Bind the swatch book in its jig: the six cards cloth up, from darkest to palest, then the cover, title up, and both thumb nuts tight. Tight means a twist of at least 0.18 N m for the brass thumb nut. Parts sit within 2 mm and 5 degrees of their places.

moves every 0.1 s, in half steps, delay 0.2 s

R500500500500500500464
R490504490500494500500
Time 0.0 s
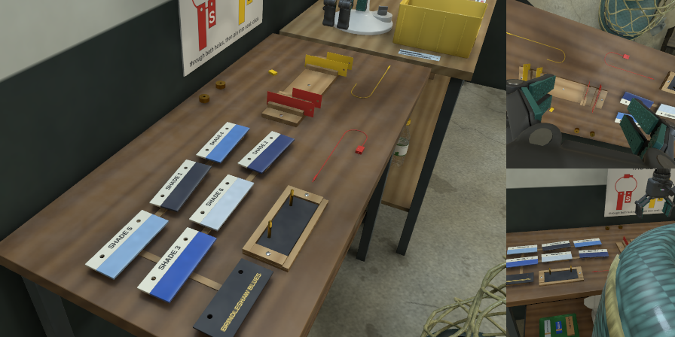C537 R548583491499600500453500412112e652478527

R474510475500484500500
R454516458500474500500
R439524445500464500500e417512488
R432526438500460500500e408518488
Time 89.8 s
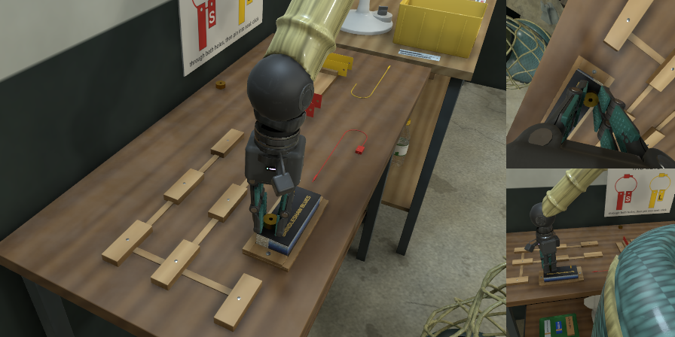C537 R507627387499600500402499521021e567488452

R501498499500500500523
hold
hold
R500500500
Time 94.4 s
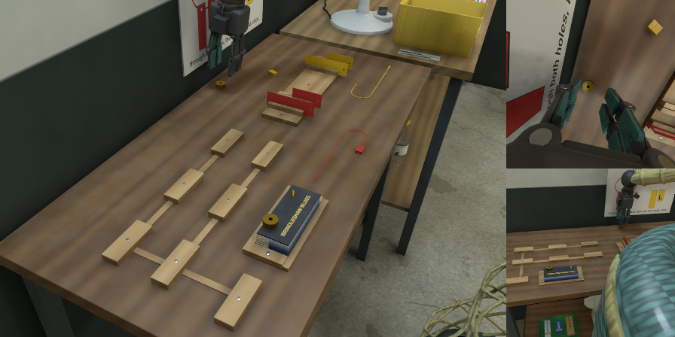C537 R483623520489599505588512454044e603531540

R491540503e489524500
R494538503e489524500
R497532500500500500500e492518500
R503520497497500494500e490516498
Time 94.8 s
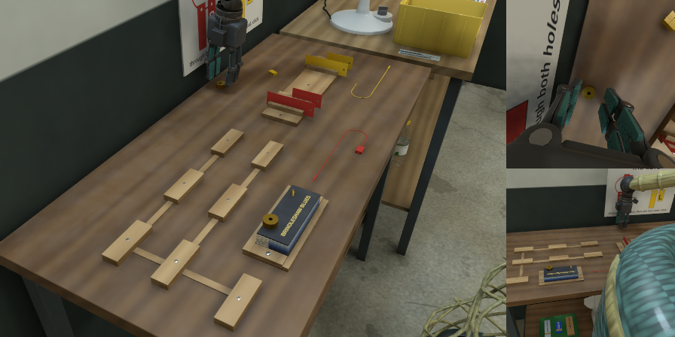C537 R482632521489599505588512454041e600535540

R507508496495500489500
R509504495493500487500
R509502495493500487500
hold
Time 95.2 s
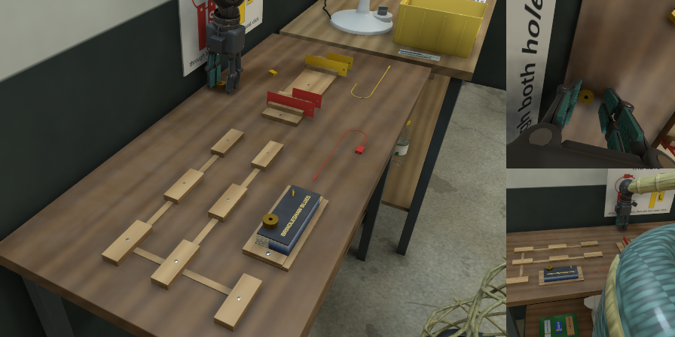C537 R483636521496600502589505454041e597539539

hold
hold
hold
R500500500500500500468
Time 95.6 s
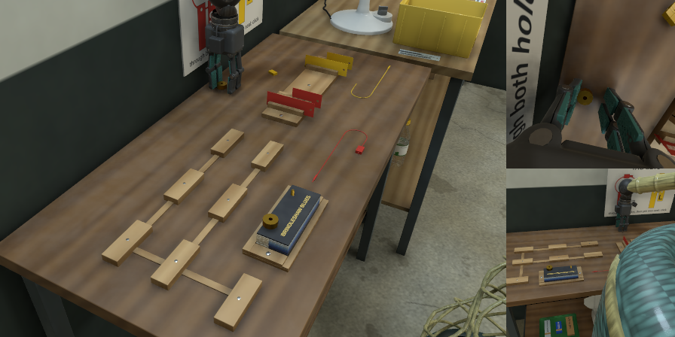C537 R484636520499600500589501454041e596540538

hold
hold
hold
R500492497
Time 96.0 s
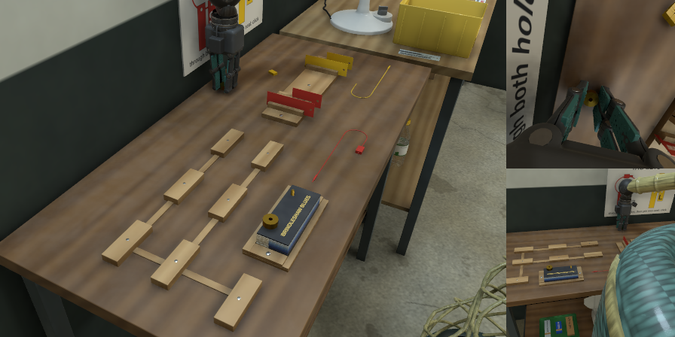C537 R484636520499600500589501454021e596540538

R500472497
R501446496500498500500
R506426483501490499500e513468499
R511422465501474499500
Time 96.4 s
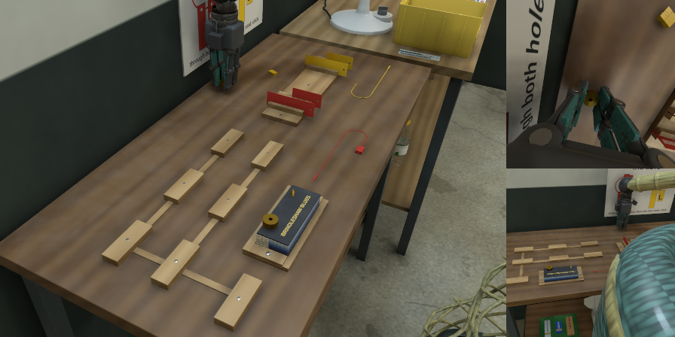C537 R484630520499600500589501454021e597536538

R521448438500452500500
R529476414499436499500e510484502
R532494406499430499500e504496501
R530498404499428499500e499498499
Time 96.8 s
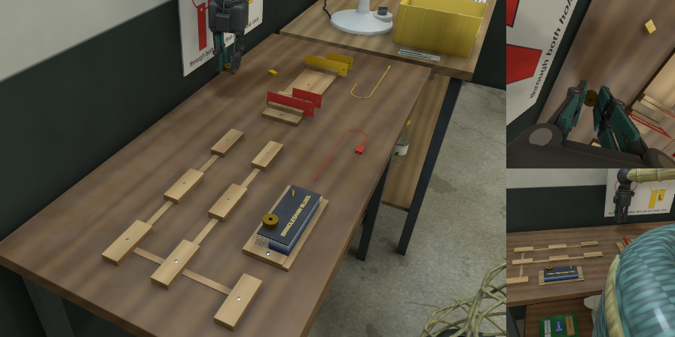C537 R487619510499600501598501479021e600531538

R533500404499430499500e497498497
R532498403500430500500e492498494
R532498403500428500500e486502491
R533500402499426499500e483500488
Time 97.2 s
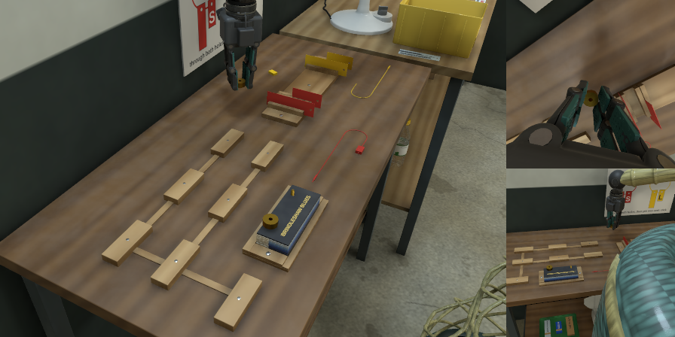C537 R495618486499600501592501539021e599530537

R533500404499428499500e480500485
R532500403499428499500e476502484
R532500403499428499500e473502481
R532500403499428499500e471502478
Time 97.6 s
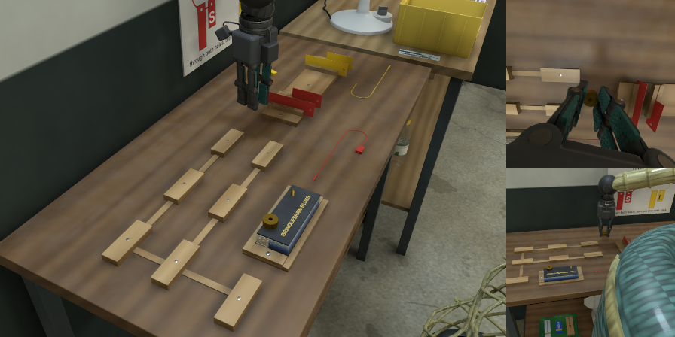C537 R502618465499600501557500582021e595529534

R530500404500430500500e469502477
R532500406500430500500e464506474
R532498406499430499500e462504470
R532500403499428499500e461506468
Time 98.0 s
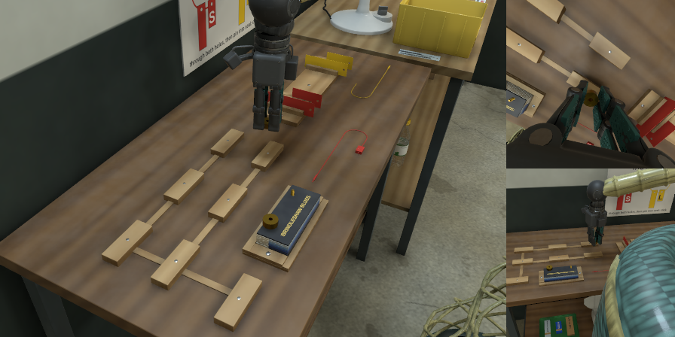C537 R509618444499600501505499600021e588530529

R532500403499428499500e458506462
R533500404500430500500e457506461
R530504410499432501500e457510458
R526512423499440499500e461512462
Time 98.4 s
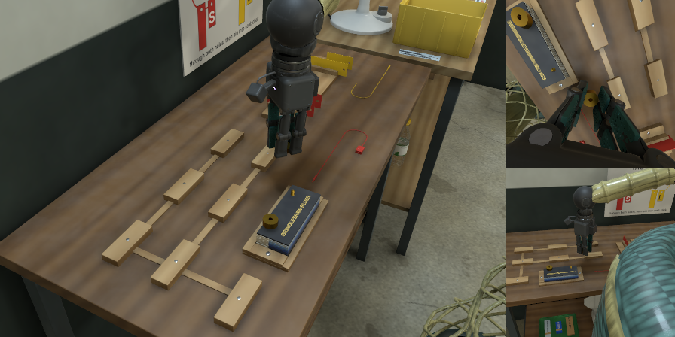C537 R516618422499600501452499588021e578531520

R518520447499460499500e471516473
R509522472499480499500e483516488
R504514490
hold
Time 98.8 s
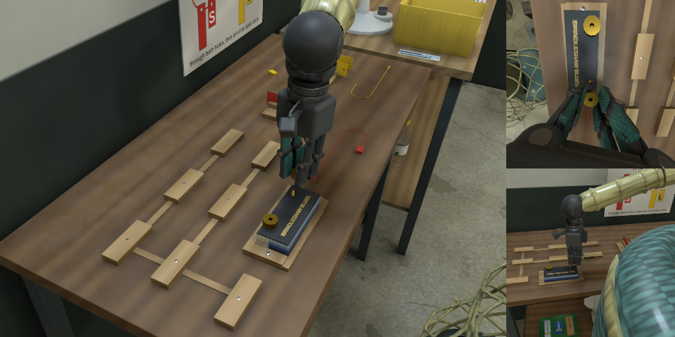C537 R520622410500600500427500568021e572534514

R500500500
hold
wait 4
R490500493
R483500486
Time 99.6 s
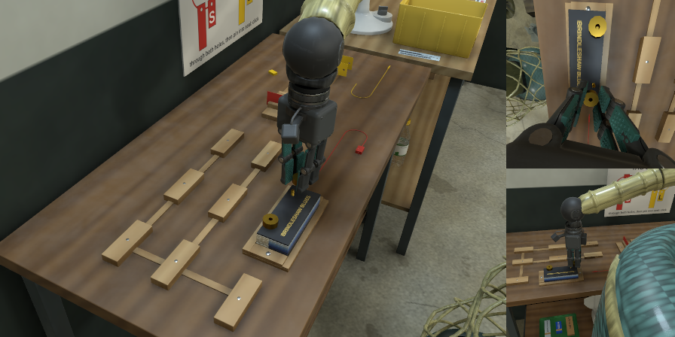C537 R520623410500600500426500568021e571534514

R485502484501500501500
R492504489
R496506496
R500508500
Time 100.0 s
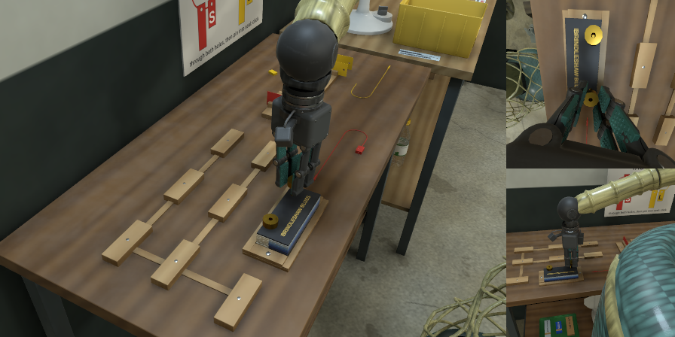C537 R517624407500600501426499568021e569534510

R500510500
R500512500
Re499512504
hold
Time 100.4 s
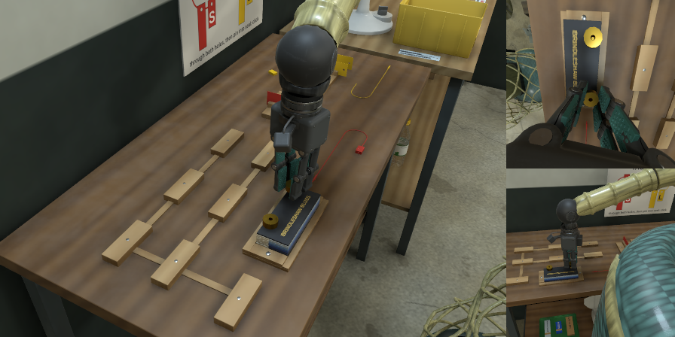C537 R517626407499600501426499568021e568535510

hold
hold
R500502500500542500500
R500502500500584500500e501484496
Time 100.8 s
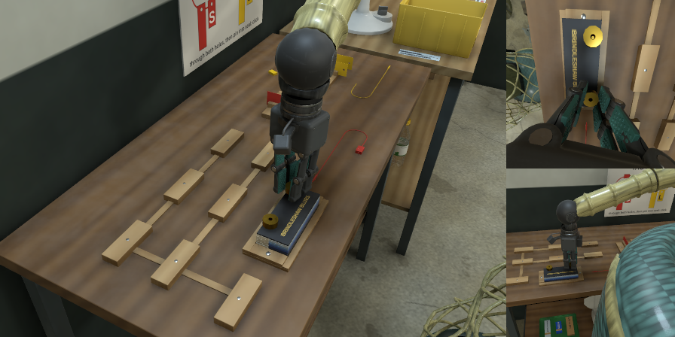C537 R517626407499600501426499568021e568536511

R500502500500598500500
R500502500499602501500e503480494
R500502500500602500500e502482493
R500502500500604500500e502482493
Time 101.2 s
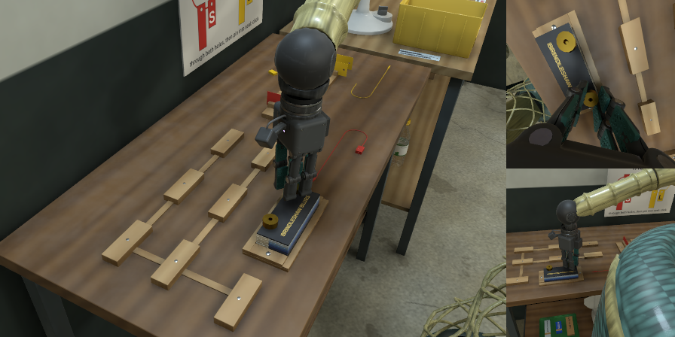C537 R517626407500600500468500595021e569532509

R501502499500604500500
R501502499500602500500e500474486
R500502500500604500500e500476486
R500502500500606500500e502474487
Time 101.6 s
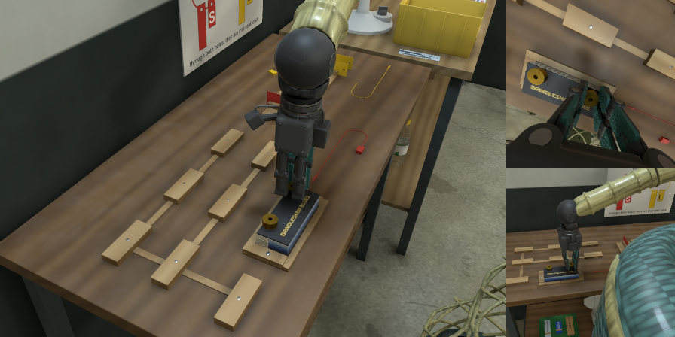C537 R517626407499600500553500585021e569526507

R500502500501604501500e502472484
R500502500501604501500
R500502500500604500500e502468482
R500502500500602500500e500472480
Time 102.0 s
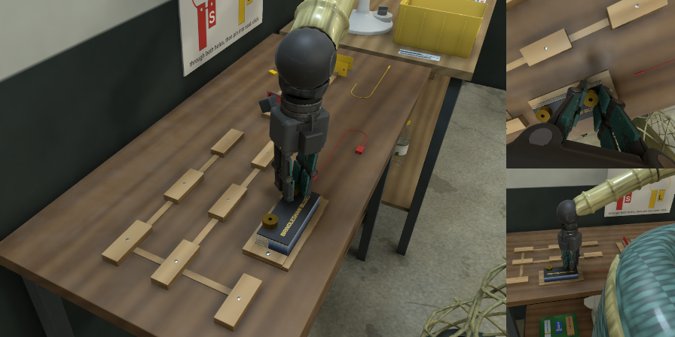C537 R517626407499600500595501531021e569522505

R500502500500604500500e502468479
R500502500500604500500e502464473
R500502500500602500500e502464473
R500502500500602500500e502462468
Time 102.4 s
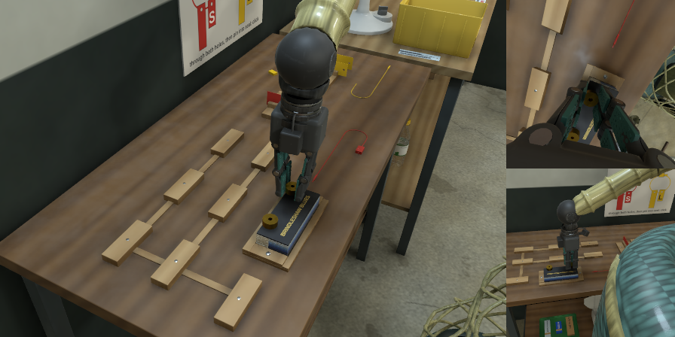C537 R517626407499600500588500453021e570514500

R500502500500604500500e503460466
R500502500500604500500e505460465
R500502500501606499500e504456460
R500500500501608499500e505454456
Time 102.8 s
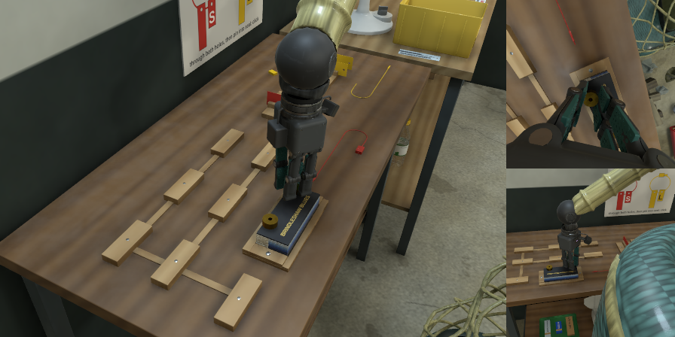C537 R517626407499600500529500404021e571506494

R500502500501608501500e508452451
R500500500501608501500
R500500500500612500500e508448437
R500500500500614500500
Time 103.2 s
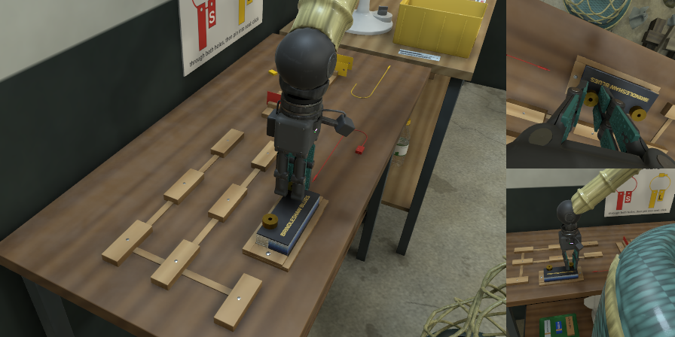C537 R517626407499600500442499419021e573493481

R500500500500612500500e510450427
R500500500501614499500e511454422
R500500500500614500500e513456418
R499500501501608501500
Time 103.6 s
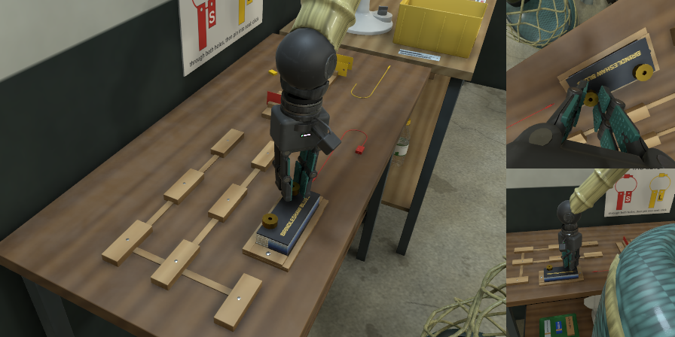C537 R517626407499600500400499491021e576482466

R499500501503568500500e508476442
R500500500501524499500
R500500503500504500500
hold
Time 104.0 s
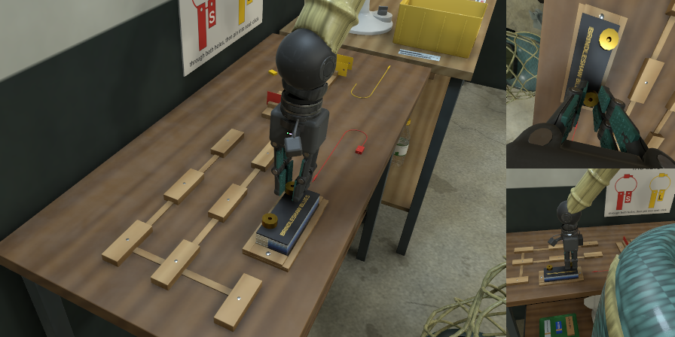C537 R517626407499600500415499552021e577476455

hold
R500500500500500500515
R500500500
hold
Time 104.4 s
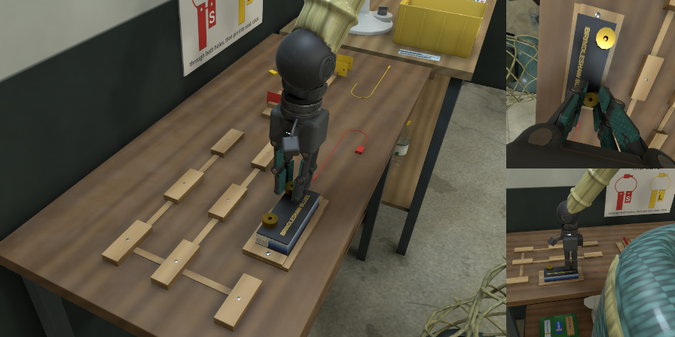C537 R517626407499600500415499553021e578476454

hold
R500500500500494500500
R501500499500456500500
R501500499500410500500e487534570
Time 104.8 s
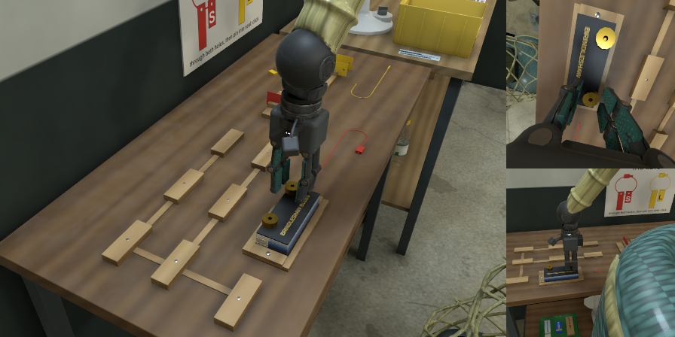C537 R517626407499600500415499552036e577476455

R500502500500388500500
R499502501499382499500e484554590
R500500497500382500500e486556583
R501500499500384500500
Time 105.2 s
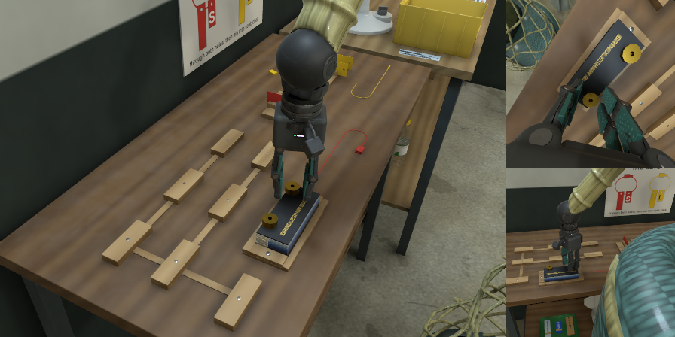C537 R517626407499600500401499487036e575485471

R500500500500384500500e489556566
R499500499500388500500e490556562
R500500500500390500500e490554554
R501500499500392500500
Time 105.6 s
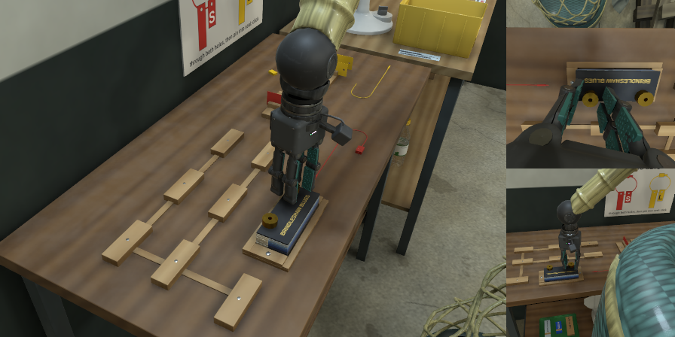C537 R517626407499600500439500421036e573494483

R501500499500394500500e492546538
R501502499500396500500e494548537
R500502500500394500500e494546531
R500500500500396500500e495540527
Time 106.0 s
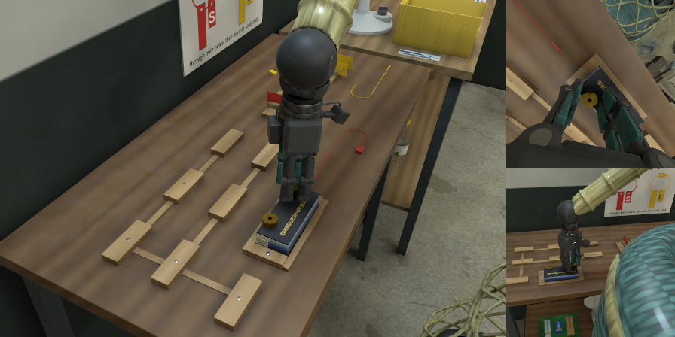C537 R517626407499600500527500404036e571507496

R499498499500398500500e495538524
R500500497500398500500e495538524
R500500500500400500500
R500500500500398500500e497532517
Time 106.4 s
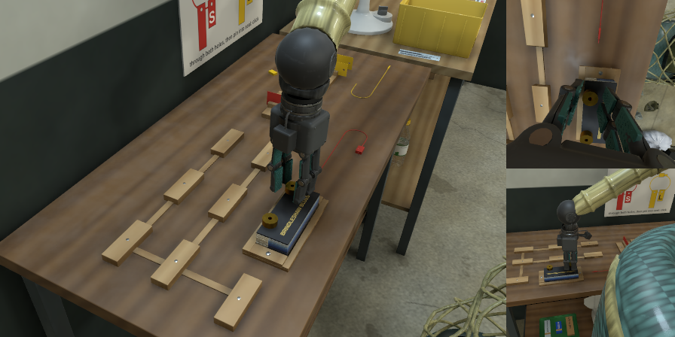C537 R517626407499600500588501452036e570516501

R501500499500398500500e497536520
R500502500500398500500
R500500500500396500500e498528516
R501500499500398500500e497532514
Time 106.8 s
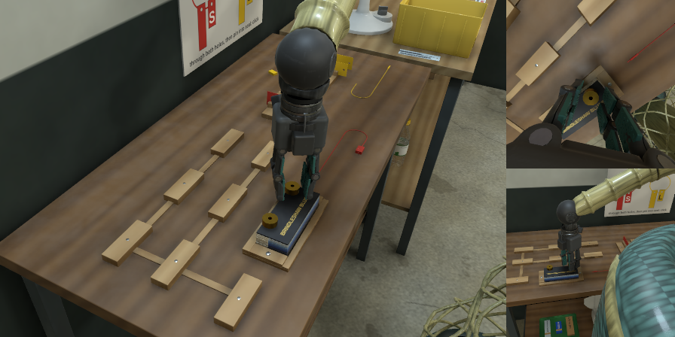C537 R517626407499600500596501527036e569523505

R500500500500398500500e498528513
R500500500500398500500e498526510
R499500499500398500500e498524510
R499500499500398500500e498524510
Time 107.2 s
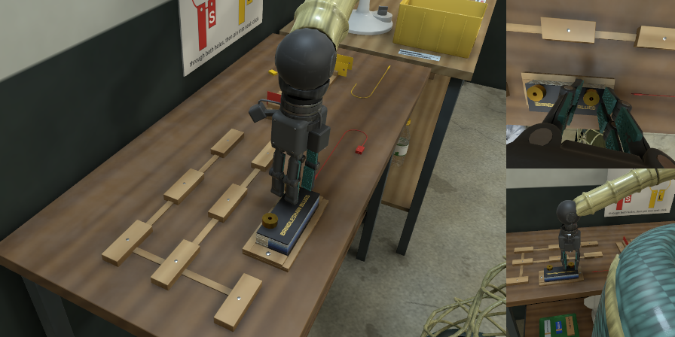C537 R517626407500600500549500587036e569529508

R500500500500426500500
R500500500500466500500
hold
R501500499
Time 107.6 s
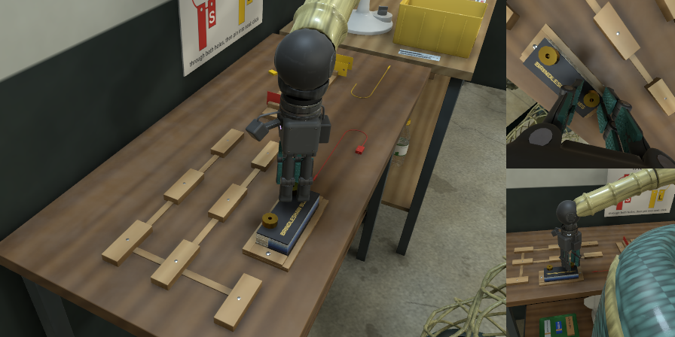C537 R517626407500600500489500599036e569532509

hold
hold
R500500500500500500473
hold
hold
